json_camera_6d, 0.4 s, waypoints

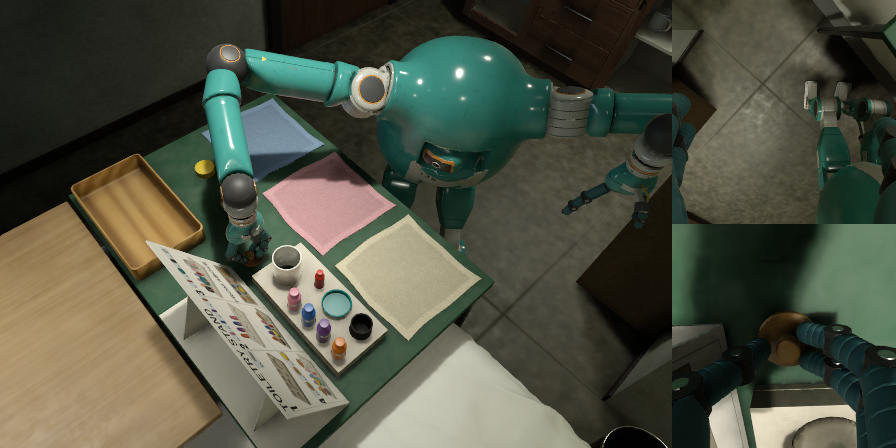R -206 71 1201, -5 58 81, 74 -52 42, 18, tips 0 -18 145, 12 17 146, -12 18 146. L 571 -21 1078, -5 58 81, -99 -13 3, 126, tips 0 75 145, 12 -74 147, -12 -74 147. Base. Camera 1057, 5 -58 -81
{"right": {"position": [-0.206, 0.071, 1.201], "rotation": [-0.670, -0.621, 0.407, 0.741, -0.522, 0.422], "gripper": 0.018, "thumb": [0.000, -0.018, 0.145], "index": [0.012, 0.017, 0.146], "middle": [-0.012, 0.018, 0.146]}, "left": {"position": [0.571, -0.021, 1.078], "rotation": [-0.125, 0.803, -0.582, -0.991, -0.131, 0.032], "gripper": 0.126, "thumb": [0.000, 0.075, 0.145], "index": [0.012, -0.074, 0.147], "middle": [-0.012, -0.074, 0.147]}, "base": [0.000, 0.000, 0.000]}

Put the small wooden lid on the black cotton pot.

{"right": {"position": [-0.206, 0.071, 1.201], "rotation": [-0.670, -0.621, 0.407, 0.741, -0.522, 0.422], "gripper": 0.006, "thumb": [0.000, -0.011, 0.145], "index": [0.012, 0.010, 0.146], "middle": [-0.012, 0.011, 0.146]}, "left": {"position": [0.572, -0.022, 1.078], "rotation": [-0.125, 0.803, -0.582, -0.991, -0.131, 0.032], "gripper": 0.126, "thumb": [0.000, 0.075, 0.145], "index": [0.012, -0.074, 0.147], "middle": [-0.012, -0.074, 0.147]}, "base": [0.000, 0.000, 0.000]}
